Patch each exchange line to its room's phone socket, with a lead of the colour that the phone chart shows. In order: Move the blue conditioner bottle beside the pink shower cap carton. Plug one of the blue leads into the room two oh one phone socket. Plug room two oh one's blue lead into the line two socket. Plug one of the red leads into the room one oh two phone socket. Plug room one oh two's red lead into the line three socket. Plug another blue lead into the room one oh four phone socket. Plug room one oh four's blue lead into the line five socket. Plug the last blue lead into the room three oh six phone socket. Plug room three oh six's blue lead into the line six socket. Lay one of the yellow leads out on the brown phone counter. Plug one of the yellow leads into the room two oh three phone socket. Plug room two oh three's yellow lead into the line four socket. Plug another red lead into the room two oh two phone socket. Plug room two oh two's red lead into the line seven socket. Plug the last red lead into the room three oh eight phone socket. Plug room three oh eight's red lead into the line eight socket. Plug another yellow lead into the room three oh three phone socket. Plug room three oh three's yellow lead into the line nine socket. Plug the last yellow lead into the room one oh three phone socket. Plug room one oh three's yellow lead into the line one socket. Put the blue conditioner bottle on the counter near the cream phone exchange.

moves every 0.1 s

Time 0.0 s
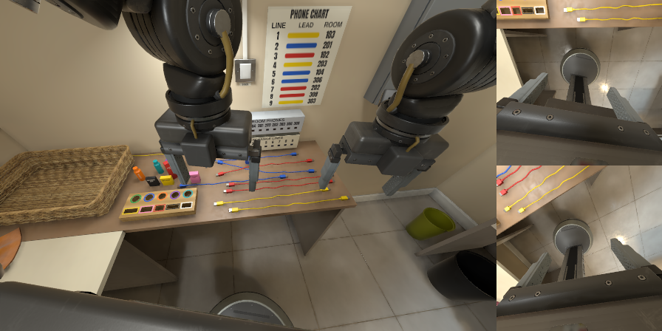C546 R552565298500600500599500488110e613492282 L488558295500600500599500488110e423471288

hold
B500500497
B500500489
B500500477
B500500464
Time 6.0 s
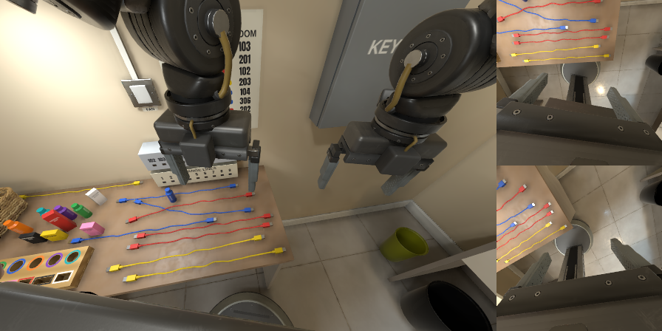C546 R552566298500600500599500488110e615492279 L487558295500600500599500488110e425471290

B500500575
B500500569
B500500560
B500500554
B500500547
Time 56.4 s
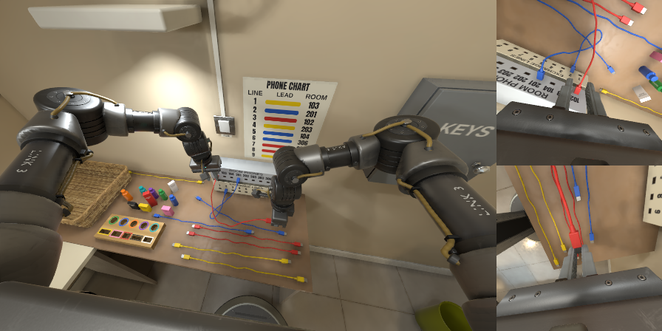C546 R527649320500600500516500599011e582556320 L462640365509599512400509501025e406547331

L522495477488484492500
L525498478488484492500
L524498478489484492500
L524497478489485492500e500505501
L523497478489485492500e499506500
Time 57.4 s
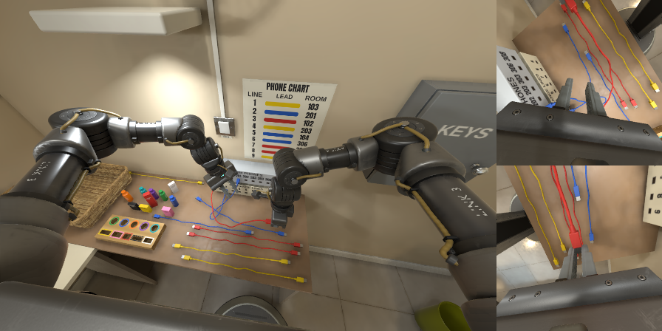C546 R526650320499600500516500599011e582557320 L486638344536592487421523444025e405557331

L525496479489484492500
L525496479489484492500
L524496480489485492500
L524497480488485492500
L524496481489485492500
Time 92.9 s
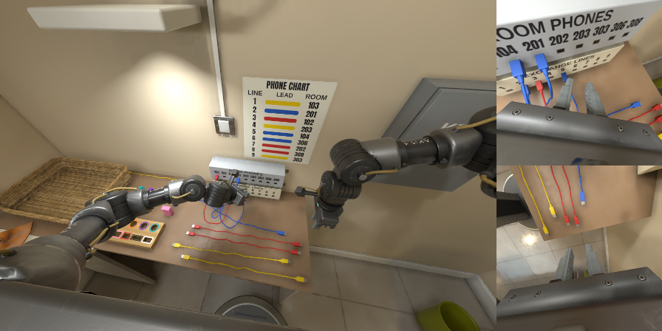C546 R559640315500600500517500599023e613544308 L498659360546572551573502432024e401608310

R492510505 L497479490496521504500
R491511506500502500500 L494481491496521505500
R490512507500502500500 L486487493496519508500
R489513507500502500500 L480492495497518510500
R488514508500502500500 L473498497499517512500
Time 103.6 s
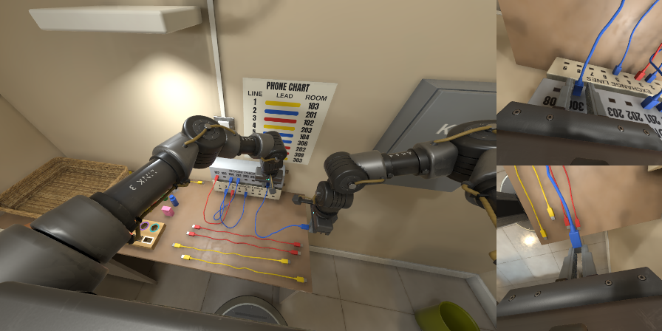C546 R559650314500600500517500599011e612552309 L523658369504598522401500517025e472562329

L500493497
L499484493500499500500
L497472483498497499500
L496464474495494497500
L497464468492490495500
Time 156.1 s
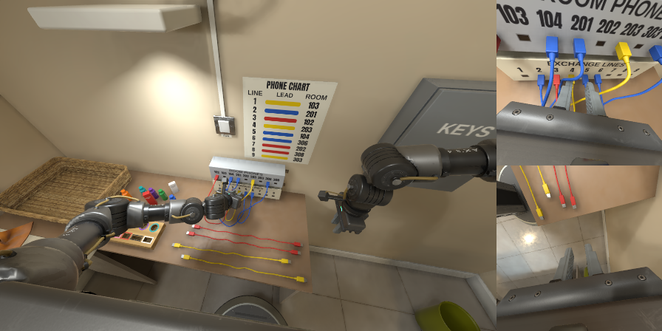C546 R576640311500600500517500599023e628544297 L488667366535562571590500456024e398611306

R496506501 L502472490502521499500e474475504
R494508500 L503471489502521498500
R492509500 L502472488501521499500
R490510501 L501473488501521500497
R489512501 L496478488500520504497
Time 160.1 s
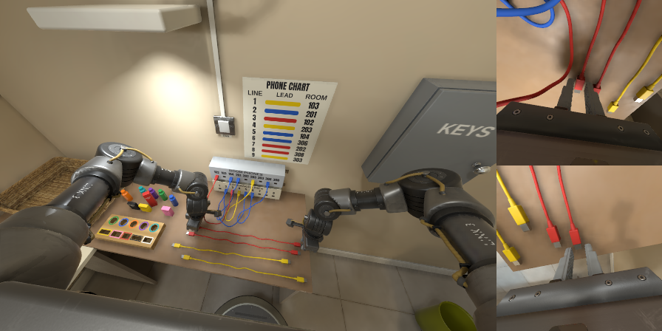C546 R561690313500600500516500599023e609582306 L441690333478597503483499401021e411581328

R500511499 L500511499
R500506500 L500506499
L500502500
hold
hold
R500500500500500500478 L500500500500500500479
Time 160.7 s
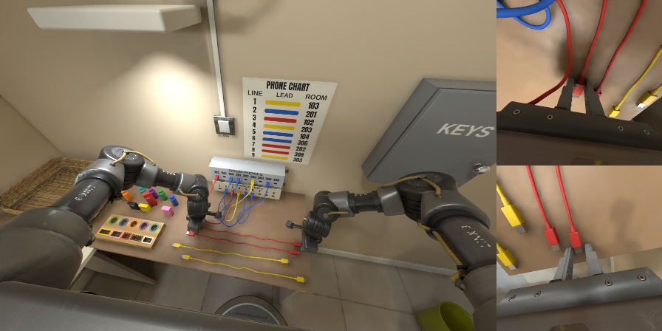C546 R561692313500600500516500599023e608584305 L441692333478597503483500401021e411583328

hold
hold
hold
hold
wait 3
R500492496 L499493496
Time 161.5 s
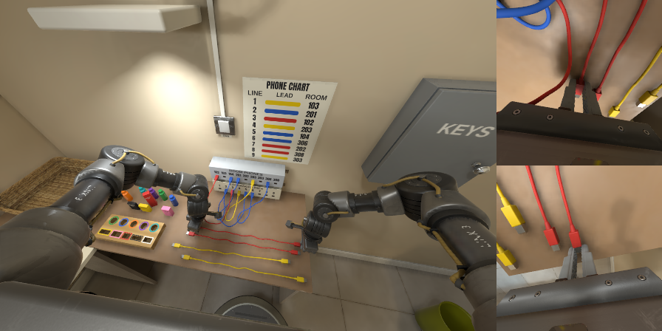C546 R561692313500600500516500599011e608584305 L441692333478597503483500401014e411583328

R499483491 L498484491
R497468483e507479504 L497469485
R495457477e506472506 L497459479500502500500e488473504
R492449480e502467509 L498454480500507500500e491470504
R490449487e497466510 L501455484500513500500e496469505
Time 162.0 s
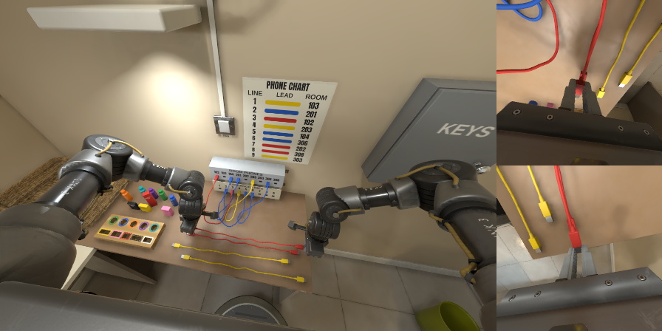C546 R559679306500600501516499599011e611574307 L440679327478598504481500402014e406573329

R492459497 L506464492499518500500
R496471503 L511474500499520500500
R499482506 L517483507499520501500
R500488506 L523487511500520500500e524484508
R501491505 L526490513501520500500e528482509
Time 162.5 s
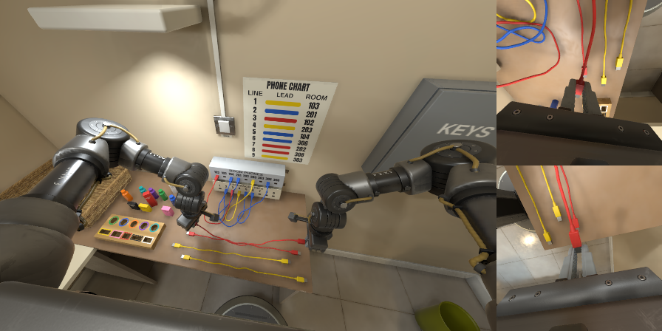C546 R557663306500600500516500599011e610563310 L445665326480598510452499412014e411564332

R502491505 L528491513500520500500e527484508
R502492505 L527492513500520500500e522488506
R501492505 L527491514500520500500e519492504
R500492505 L527491514500520499500e516491503
R501491505 L527492514500520499500e515493502
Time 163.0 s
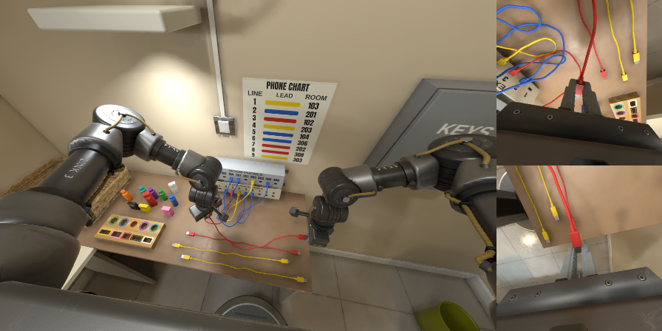C546 R557659309500600500516500599011e610560310 L458661333485597516425499434014e422558335

R501491505 L528491514501521499500
R502491505 L527491513501520500500
R501492505e501496499 L528491513500520500500e513497501
R501491505e501491500 L527491513500520500500e510498501
R501491505 L528491514500520499500
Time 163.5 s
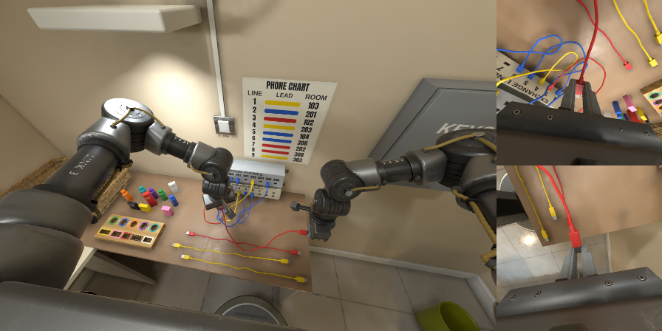C546 R558654311500600500516500599011e611556310 L472656340492598521407500464014e428555336

R501492505 L527492514501520499500
R501491505 L527491514501520500500
R502491505 L528492514500520500500
R502493503 L529494519500520500500
R501496502 L528499526500519500500
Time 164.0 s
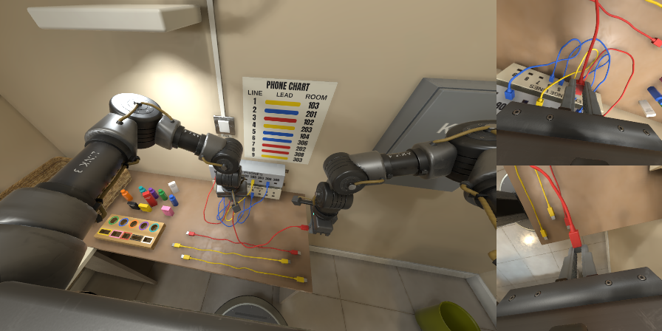C546 R559649314500600500516500599011e612552309 L487652348500597522400500501014e435552336

R500497502 L525506537500514500500
L519513542500509499500
L511514537e516509500
L505511525501502499500e511506499
R500500499 L501505513e506504500
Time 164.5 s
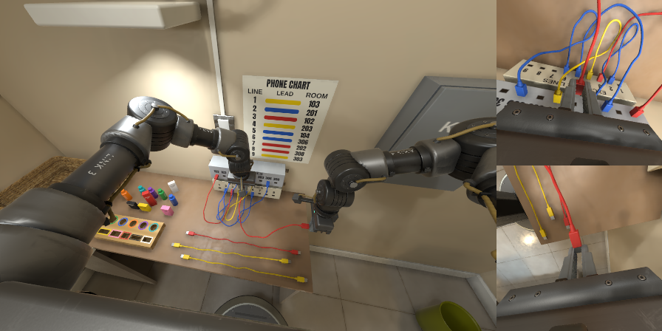C546 R559648314500600500516500599011e612551309 L495656365504598522401500516014e443555336

L500500504501500500500
hold
hold
hold
L501501504
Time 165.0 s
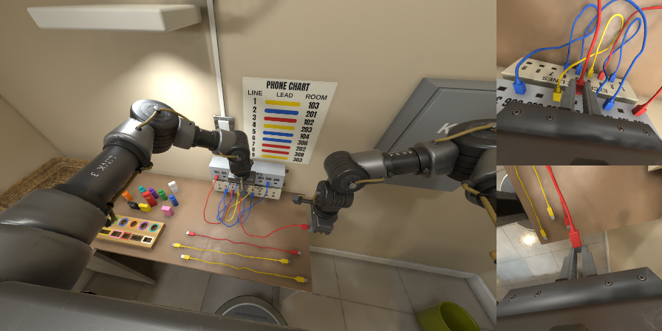C546 R559649314500600500516500599011e612552309 L495657366504597523401500516014e443556336

L502501508499500500500
L503501511
L502501512
L502501513
L502500512
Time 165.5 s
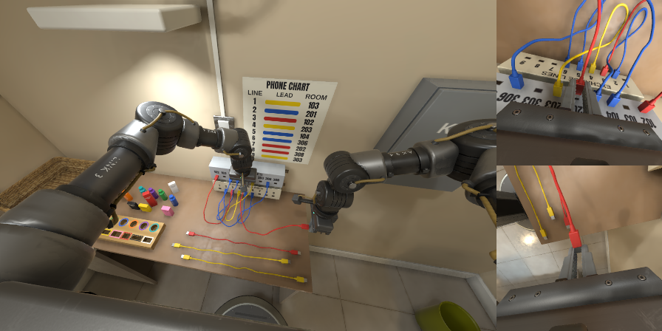C546 R559649314500600500516500599011e612552309 L496658371504598522401500516014e446557336

L502500512
L503501515
L502500514
L502500515
L502500513
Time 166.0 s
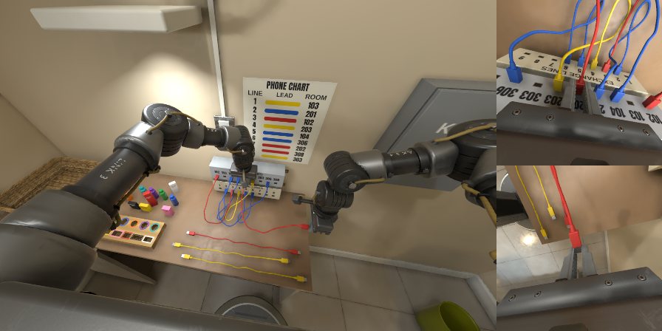C546 R559649315500600500516500599011e612552310 L497658375504598520401500517014e449558337

hold
L501501508
L501501505
L500501501
L500500498
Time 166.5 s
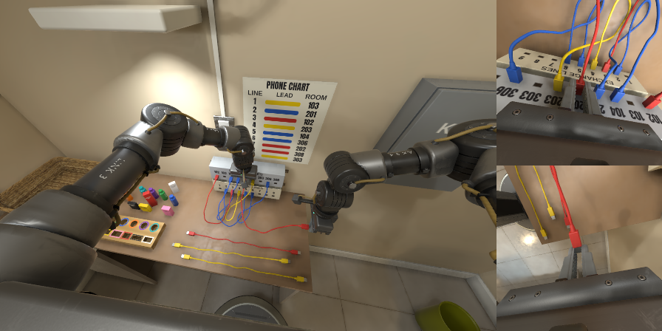C546 R559649314500600500516500599011e612552310 L497657374504598521401500517014e448558336

L500500497
hold
hold
L500500497500500500511
hold
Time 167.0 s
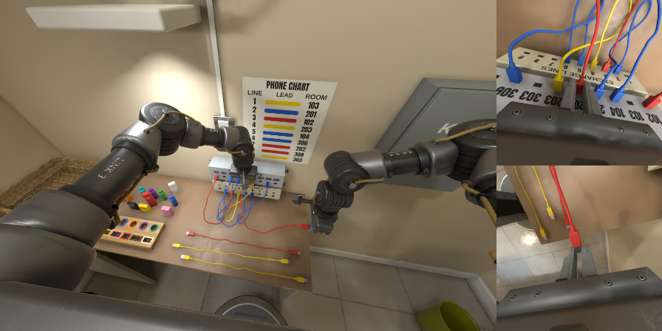C546 R559649314500600500516500599011e612552309 L497658374503598521401500516018e447557335

L500500498
hold
L499499500
L499493497
L499484493
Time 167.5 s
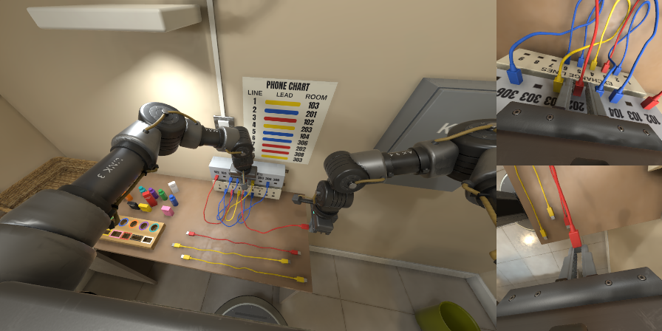C546 R559649314500600500516500599011e612552309 L497657373503598521401500516025e447557336

L498472483498497498500
L497464474495494497500
L499464468492490495500
L504470466490487493500
L511482469489484492500
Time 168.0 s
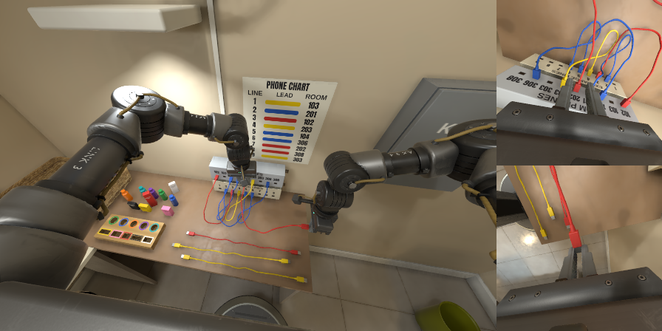C546 R559649314500600500516500599011e612552309 L497642361508599514400508504025e438548336

L518492475488484493500e499502500
L522498478488484493500e502506501
L523498479489485492500
L522497479489485492500
L522497478489485492500
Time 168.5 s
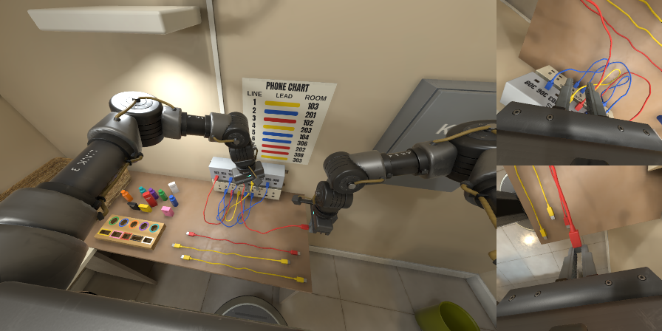C546 R559650314500600500516500599011e612552309 L506640349520598499405519474025e437551336

L522497479489485492500
L522497480489485492500
L523497480489485492500
L523496480489485492500
L522497480489485492500
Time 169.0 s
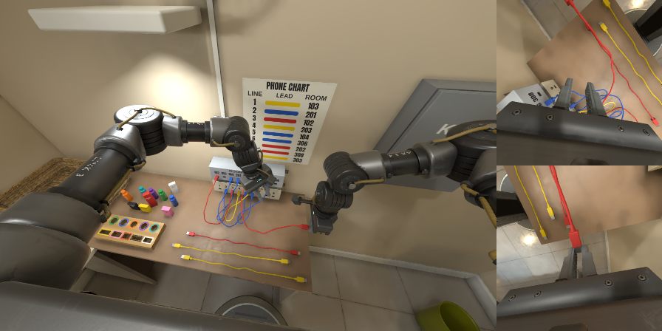C546 R559650314500600500516500599011e612552309 L517638340533594489417523450025e436559336

L522496480489484492500
L522497480489485493500
L523497480489485492500
L523496480489485492500
L522496481489484492500
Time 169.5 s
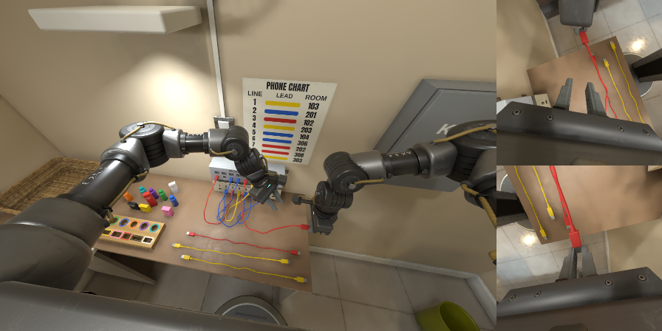C546 R559649314500600500516500599011e612552309 L528637330549586483437521425025e434569335

L522496481489485492500e496521496
L522496482489485492500e498520496
L522496482489485492500
L522496482489485492500
L522503483490485492500
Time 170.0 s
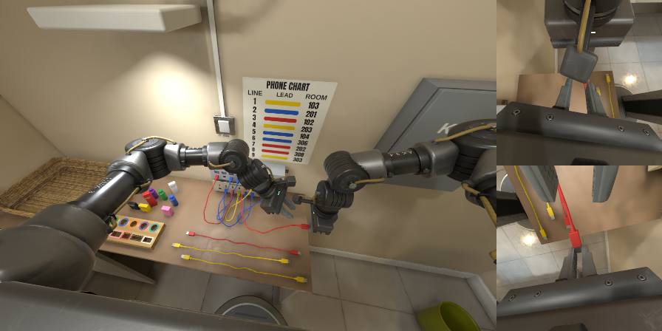C546 R559649314500600500516500599011e612552309 L540634321564574483462512408025e433580332

L523509486490485492500
L521520490491487493500
L519526495493490495500
L515528498496494497500
L512523499
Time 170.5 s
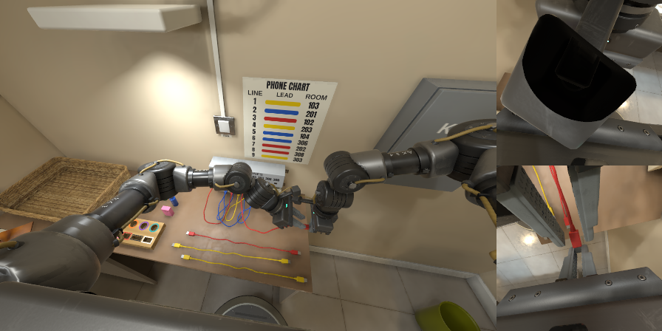C546 R559649314500600500516500599011e612552309 L550642316575565487483500401025e436596326

L508517499
L505510498
L502505499
hold
hold
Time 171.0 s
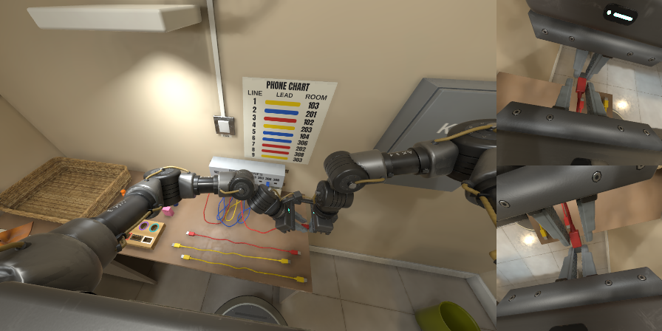C546 R559649314500600500516500599011e612552309 L553648316576564488484500401025e438599324

L500500500500500500475
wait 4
L500499502500499500500
hold
hold
R500500499500500500516
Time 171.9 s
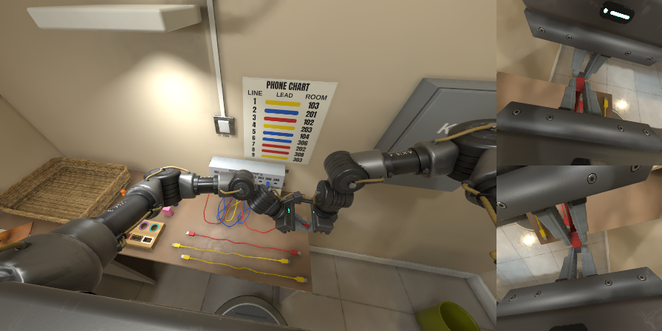C546 R559649314500600500516500599011e612552309 L553648315576564487484500401014e438599324

hold
hold
hold
R500499499 L498500500
R505496499 L492500501
